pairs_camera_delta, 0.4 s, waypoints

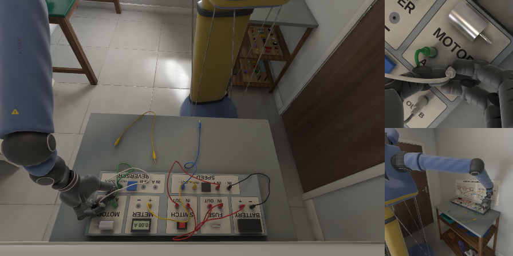R -315 272 690, 20 63 75, -78 56 -27, 0, tips 0 -10 158, 15 13 162, -15 0 157. Base. Camera 793, 8 -51 -86

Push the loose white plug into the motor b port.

position x=-4 y=+6 z=+11 rotation rx=+2.0 ry=-3.4 rz=+1.3 thumb thumb_x=+0 thumb_y=+18 thumb_z=-12 index index_x=+0 index_y=-19 index_z=-11 middle middle_x=+0 middle_y=-6 middle_z=-5 | base forward=+0 left=+0 turn_left=+0.0
